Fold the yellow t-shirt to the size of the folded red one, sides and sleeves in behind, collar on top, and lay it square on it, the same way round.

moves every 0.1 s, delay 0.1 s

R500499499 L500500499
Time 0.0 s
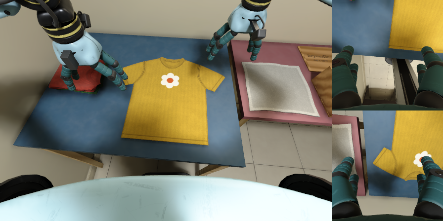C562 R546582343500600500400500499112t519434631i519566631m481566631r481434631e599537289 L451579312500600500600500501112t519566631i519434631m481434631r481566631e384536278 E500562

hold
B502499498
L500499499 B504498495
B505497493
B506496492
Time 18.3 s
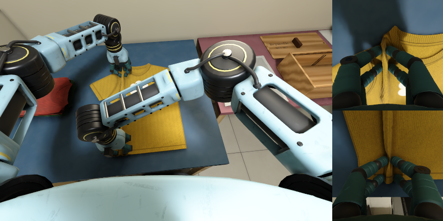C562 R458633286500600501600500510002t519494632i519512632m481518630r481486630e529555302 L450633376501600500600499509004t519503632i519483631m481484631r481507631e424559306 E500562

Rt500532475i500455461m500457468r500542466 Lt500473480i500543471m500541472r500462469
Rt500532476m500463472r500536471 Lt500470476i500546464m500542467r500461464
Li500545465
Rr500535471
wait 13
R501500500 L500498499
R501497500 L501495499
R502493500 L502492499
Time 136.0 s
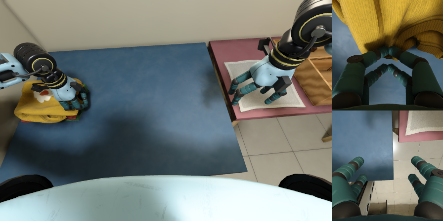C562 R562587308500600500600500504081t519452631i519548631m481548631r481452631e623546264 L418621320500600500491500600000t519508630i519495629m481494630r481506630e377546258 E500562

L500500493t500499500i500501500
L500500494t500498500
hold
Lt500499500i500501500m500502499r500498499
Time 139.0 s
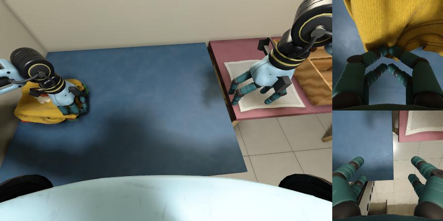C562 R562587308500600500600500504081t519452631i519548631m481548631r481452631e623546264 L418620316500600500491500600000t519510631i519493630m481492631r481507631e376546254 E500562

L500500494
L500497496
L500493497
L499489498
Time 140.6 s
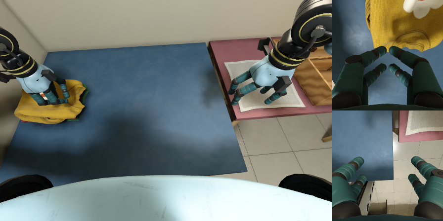C562 R562587308500600500600500504081t519452631i519548631m481548631r481452631e623546264 L412600315500600500491500600003t519510631i519491631m481490631r481510631e375545248 E500562

L486479501
L487481501
L488485500
L492489500
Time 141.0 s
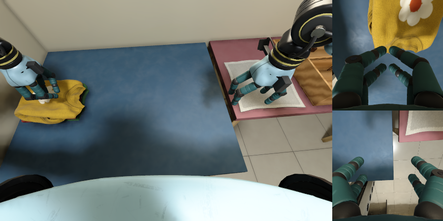C562 R562587308500600500600500504081t519452631i519548631m481548631r481452631e623546264 L407594315500600500491500600003t519510631i519491631m481490631r481510631e374544246 E500562

hold
hold
hold
hold
L497501502t500507500i500493500m500493500r500507500
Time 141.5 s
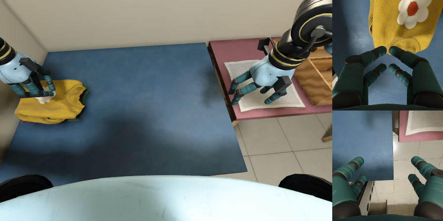C562 R562587308500600500600500504081t519452631i519548631m481548631r481452631e623546264 L406592316500600500491500600003t519510631i519491631m481490631r481510631e374544246 E500562

L495502505t500519500i500481500m500481500r500519500
L492503508t500530500i500470500m500470500r500529500
L492504509t500525500i500473500m500474500r500526500
L491505509
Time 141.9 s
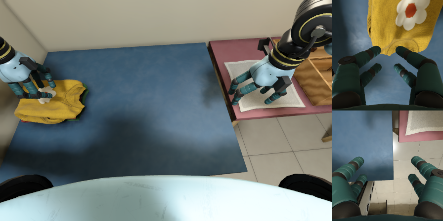C562 R562587308500600500600500504081t519452631i519548631m481548631r481452631e623546264 L405592317500600500491500600024t519521631i519481631m481480631r481520631e374544247 E500562

L491506510
L490508510
L490509510i500499500
L491511509
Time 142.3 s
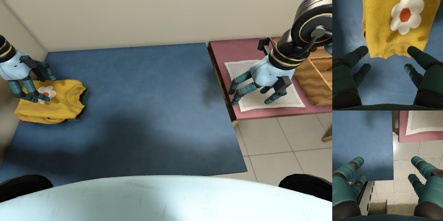C562 R562587308500600500600500504081t519452631i519548631m481548631r481452631e623546264 L401595320500600500491500600067t519541631i519459631m481459631r481541631e375544248 E500562

Re500500502 L492513509e501497506
L493514508
L493516507
L494517506
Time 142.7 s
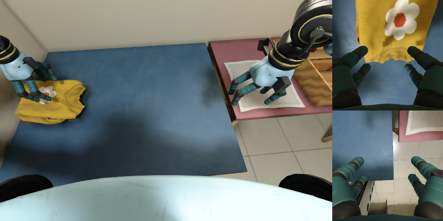C562 R562587308500600500600500504081t519452631i519548631m481548631r481452631e623546264 L399599323500600500491500600067t519541631i519458631m481459631r481541631e375544250 E500562

L495518505
L496519504
L497519503
L497519502
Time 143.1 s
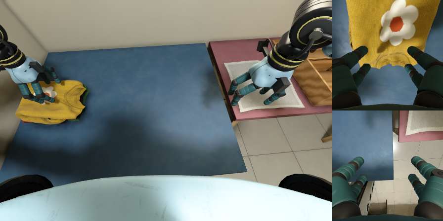C562 R562588308500600500600500504081t519452631i519548631m481548631r481452631e623546264 L397605325500600500491500600067t519541631i519458631m481459631r481541631e376545252 E500562

L498519501
L499518501
L499518500
L499516500
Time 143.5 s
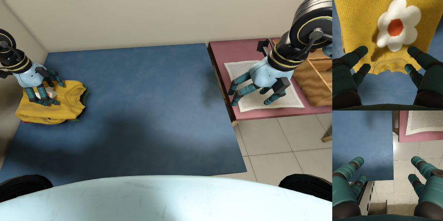C562 R562588308500600500600500504081t519452631i519548631m481548631r481452631e623546264 L396611326500600500491500600067t519541631i519458631m481459631r481541631e376545253 E500562

L500515499
L500513499
L500512499
L500510499
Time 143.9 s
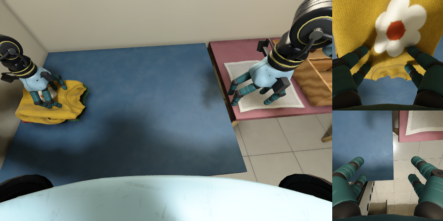C562 R562588308500600500600500504081t519452631i519548631m481548631r481452631e623546264 L396616326500600500491500600067t519541631i519458631m481459631r481541631e376546254 E500562

L501509499
L501506499
hold
hold
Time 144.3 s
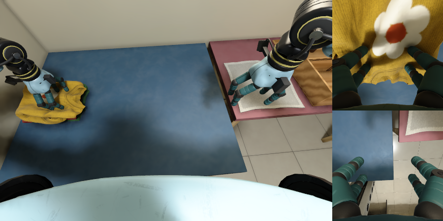C562 R562588308500600500600500504081t519452631i519548631m481548631r481452631e623546264 L396619326500600500491500600067t519542631i519458631m481459631r481541631e376547254 E500562

Lm500499500
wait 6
Lt499500501m500499501
hold
Li500499500
hold
hold
hold
hold
L500501500m500500499
L500501501t500501499
L500501502500499500500
L500501503t501501499
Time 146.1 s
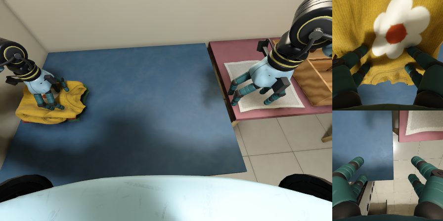C562 R562588308500600500600500504081t519452631i519548631m481548631r481452631e623546264 L396620327500600500491500600068t518541631i519458631m481458631r481542631e376547255 E500562

L500501504500498500500
L500500505500498500500
L500500505500497500500i500502500m500501500
L499500505
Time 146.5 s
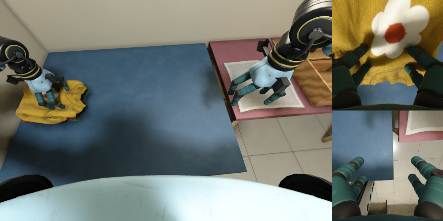C562 R562588308500600500600500504081t519452631i519548631m481548631r481452631e623546264 L396620328500600500489500599069t519541631i519456631m481457631r481542631e376547256 E500562

L499501504500498500500t500501501i500503501
L499501504501498500500
L500501504t500502501i500503501r500500501
L500501504501498500500m500502500
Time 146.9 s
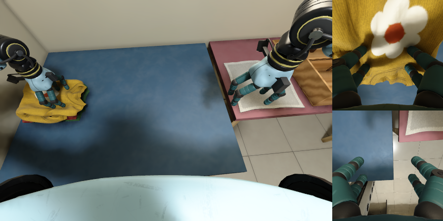C562 R562588308500600500600500504081t519452631i519548631m481548631r481452631e623546264 L395620329500600500486500599068t519541631i519457631m481458631r481542631e377547257 E500562

Li500504500m500502501
Lr500501500
Li500505500
hold
Lm500501500
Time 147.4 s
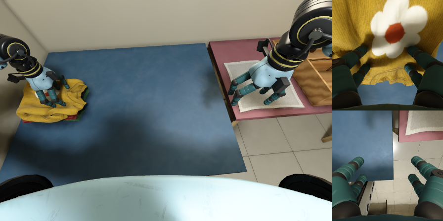C562 R562588308500600500600500504081t519452631i519548631m481548631r481452631e623547264 L395620330500600500485500599068t519541631i519458631m481459632r481542631e377547258 E500562

Lt499502499
L500500500
L500496500i500504500
L500491500500501499500i500505500
L499485500
L499480499m500500499
L498476498500501500500t500500501i500499500
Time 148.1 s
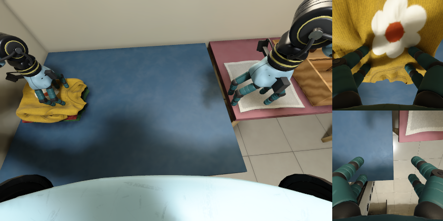C562 R562588308500600500600500504081t519452631i519548631m481548631r481452631e623546264 L395618330500600500485500599066t518543631i519461631m481459631r481542631e377546257 E500562

L497473498t501499501i500497500m500499500
L496470498
L495468498500501500500
L494466497500502500500
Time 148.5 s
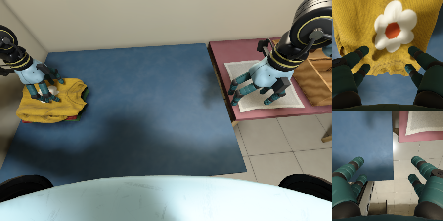C562 R562588308500600500600500504081t519452631i519548631m481548631r481452631e623546264 L395610330500600500486500599067t519542631i519460631m481458631r481542631e377545256 E500562

L492464497i500499500
L491462496
L489461496500501500500
L488461496
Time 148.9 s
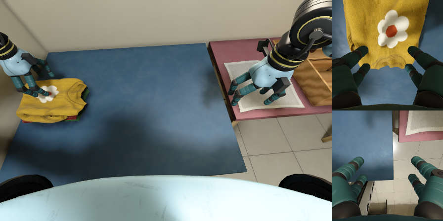C562 R562588308500600500600500504081t519452631i519548631m481548631r481452631e623546264 L392599329500600501488500599067t519542632i519459631m481458631r481542631e376544254 E500562

L487461496500502500500
L486462495
L486464495
L486466495
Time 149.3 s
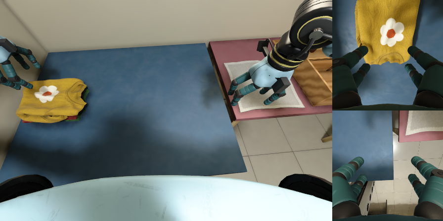C562 R562588308500600500600500504081t519452631i519548631m481548631r481452631e623546264 L388587328501600501489499599067t519542632i519459631m481458631r481542631e376542253 E500562

L487468496499501500500
L488471496
L490476496
L493483497500501501500
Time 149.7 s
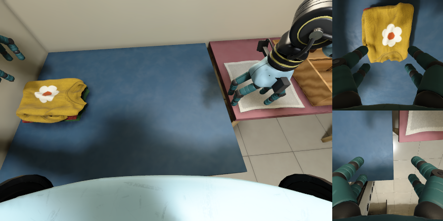C562 R562588308500600500600500504081t519452631i519548631m481548631r481452631e623546264 L384577327501600500490500600067t519542632i519459631m481458631r481542631e376541253 E500562

hold
hold
hold
hold
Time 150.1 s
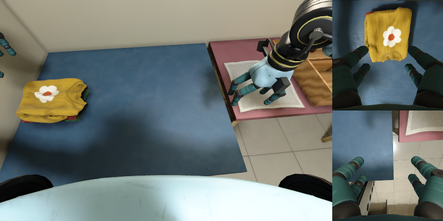C562 R562588308500600500600500504081t519452631i519548631m481548631r481452631e623546264 L382573327500600500491500600067t519542632i519459631m481458631r481542631e376540253 E500562

L502502494500503500500t500495500i500505500m500506500r500495500
L505504488500506500500t500489500i500512500m500512500r500489500
L506507482500510500500r500488500
L507509479500512500500t500489500i500512500m500512500r500488500
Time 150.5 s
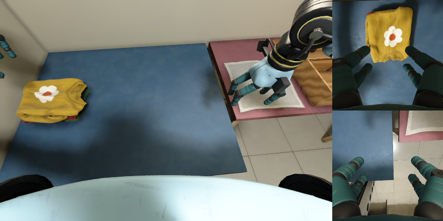C562 R562588308500600500600500504081t519452631i519548631m481548631r481452631e623546264 L383574325500600500495500600054t519535632i519465632m481465631r481536631e376541252 E500562

L508510477500514500500t500488500i500512500m500512500r500488500
L509512476500515500500t500487500i500513500m500512500r500487500
L509513476500516500500t500496499i500506499m500506499r500494499
L509514475500518499500t500485495i500522492m500522492r500477492
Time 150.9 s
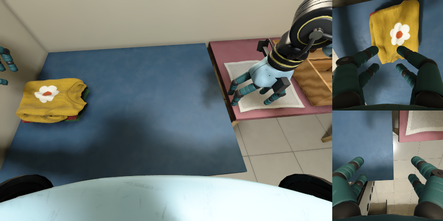C562 R562588308500600500600500504081t519452631i519548631m481548631r481452631e623546264 L385577318499600500510500600027t519521632i519478632m481478631r481522632e374543246 E500562

L509515475500519499500t500495498i500507498m500507498r500493498
L509517474499520499500t500484494i500522491m500521491r500478491
L509518475499520500500t500504502i500495503m500495503r500505503
Re500499501 L509519475500521500500t500495499i500508498m500508498r500492498e500510478
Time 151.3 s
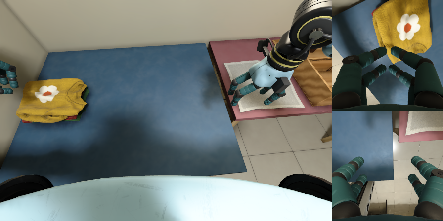C562 R562588308500600500600500504081t519452631i519548631m481548631r481452631e623546264 L387582312500600501527499596006t519513628i519491628m481490627r481510628e374545238 E500562

L509520476500522500500t500507504i500488505m500490505r500510505e501510477
L499499498500500500500i500491503r500508503
L499500498
hold
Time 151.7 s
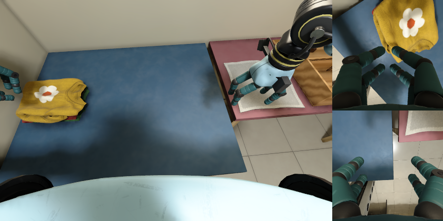C562 R562588308500600500600500504081t519452631i519548631m481548631r481452631e623545264 L388584309500600500535500594013t519515631i519486630m481486630r481514630e373546235 E500562

hold
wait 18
E505498
E523490
E550478
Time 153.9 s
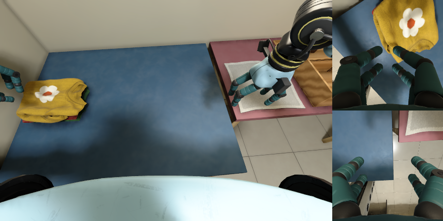C562 R562588308500600500600500504081t519452631i519548631m481548631r481452631e623546263 L388584309500600500536500593017t519516631i519483631m481483631r481516631e373546236 E500562

E583464
E613451
E638441
E654434
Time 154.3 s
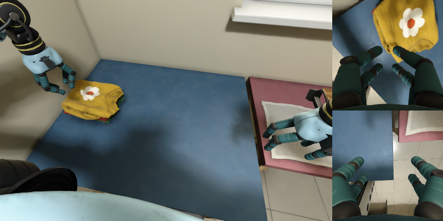C555 R581593288500600500597500476081t519452631i519548631m481548631r481452631e627551229 L414589337500600500560500580017t519516631i519483631m481483631r481516631e379551271 E520553

E661431
E658432
E646437
E624446
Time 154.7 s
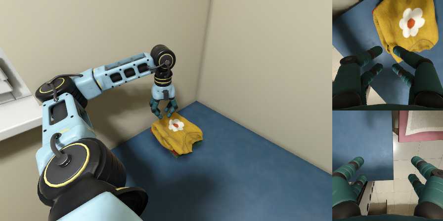C538 R594599226500600500561500421081t519452631i519548631m481548631r481452631e594556150 L494595368500600500597500525017t519516631i519483631m481483631r481516631e426557338 E559536

E595459
E561474
hold
hold
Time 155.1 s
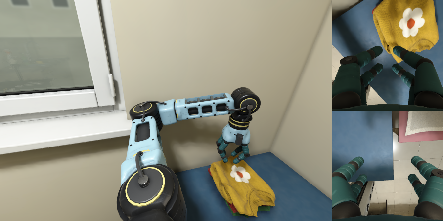C527 R585603180500600500521500402081t519452631i519548631m481548631r481452631e552561112 L557599351500600500598500481017t519516631i519483631m481483631r481516631e482561354 E582527

hold
hold
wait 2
L502500498500503500500
L505500496500507500500
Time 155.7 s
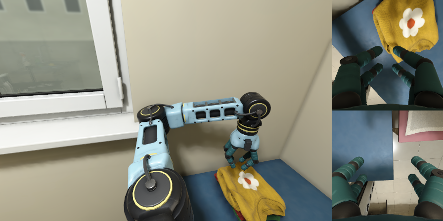C526 R583603173500600500516500401081t519452631i519548631m481548631r481452631e546560107 L564599345500600500597500476017t519516631i519483631m481483631r481516631e489561352 E583526

L509500494500511500500
L511499492500514500500
L513499491500516500500
L514499490500518500500
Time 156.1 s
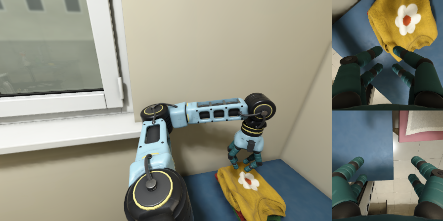C526 R583603173500600500516500401081t519452631i519548631m481548631r481452631e546560107 L567599344500600500594500465017t519516631i519483631m481483631r481516631e492560352 E583526

L516499489500519499500
L517499488500520499500
L518499487500522499500
L519500487500523500500
